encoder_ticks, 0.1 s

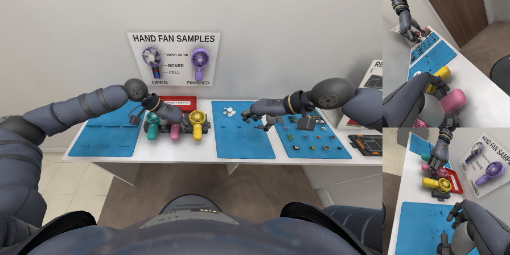R joints 100 84 -100 131 94 -52 -7, 401 -249 124, 0 0 -100, 61 79 0, 15, tips 17 26 107, 17 68 108, 7 43 74, -10 40 66, -21 39 60. L joints 71 43 -79 110 97 -61 -35, 433 58 62, 0 -1 -100, 10 99 -1, 49, tips 20 -14 124, 23 -79 125, 8 -78 125, -10 -41 58, -22 -40 53. Torso joints 621. Base. Head -2 55. Camera 122 -2 522, 57 -2 -82, -4 -100 0
3181,3009,905,3539,3123,1455,1965,15,17,26,107,17,68,108,7,43,74,-10,40,66,-21,39,60,2860,2537,1152,3301,3156,1352,1648,49,20,-14,124,23,-79,125,8,-78,125,-10,-41,58,-22,-40,53,621,0,0,2048,2025,2674

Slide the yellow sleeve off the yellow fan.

3181,3010,905,3538,3124,1455,1963,15,17,25,107,17,68,108,6,44,74,-10,40,66,-21,39,60,2890,2493,1159,3295,3147,1337,1709,48,16,-15,124,24,-79,125,7,-79,125,-10,-41,63,-21,-40,56,621,0,0,2048,2026,2672
